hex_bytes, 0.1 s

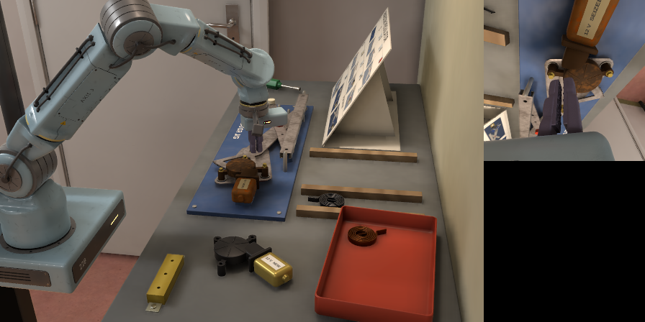R 7 616 1275, 0 100 0, -96 0 -29, 4. Base. Camera 727, -2 46 89, 100 4 0

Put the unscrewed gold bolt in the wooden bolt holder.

7B67CC8537FD8019EBD7F800800800
